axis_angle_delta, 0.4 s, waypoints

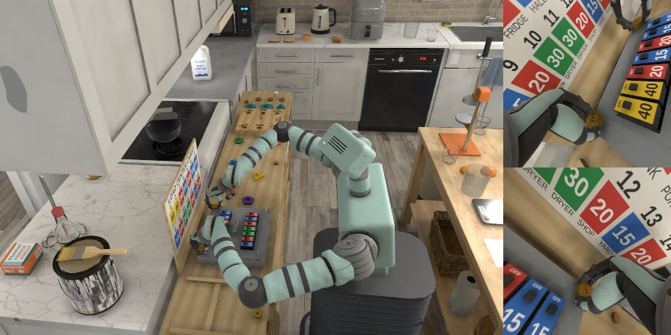R 619 -183 911, 0 0 -100, 99 -13 0, 19, tips 10 23 104, 20 52 105, 5 57 105. L 617 62 911, 0 1 -100, -91 41 1, 19, tips 13 -23 104, 20 -58 105, 5 -51 105. Base. Camera 231 1020 2012, 14 -80 -58, -99 -15 -4

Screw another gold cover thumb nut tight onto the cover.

right position: 0.2 -0.1 0.1; rotation: -0.02 -0.01 -1.00 22.1; gripper: 0.3; thumb: 0.8 3.0 -1.3; index: -0.2 -1.2 -0.5; middle: -0.1 -1.8 -0.8
left position: 0.1 -0.1 -0.1; rotation: -0.02 -0.01 -1.00 33.8; gripper: 0.1; thumb: 0.2 -2.1 -0.7; index: -0.2 1.5 -0.4; middle: -0.1 0.9 -0.4
base: 0.0 0.0 0.0
